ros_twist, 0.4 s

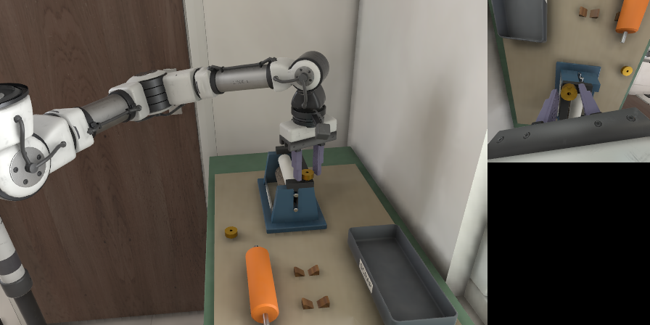R 784 62 153, 1 0 -100, -99 -12 -1, 38. Base. Camera 463 -614 583, 22 85 -48, 96 -28 -5

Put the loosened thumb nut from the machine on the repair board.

twist: {linear: {x: 0.000, y: -0.002, z: -0.001}, angular: {x: 0.02, y: 0.01, z: -1.66}}
gripper: {position: 0.038}
cmd_vel: {linear: {x: 0.000, y: 0.000}, angular: {z: 0.000}}
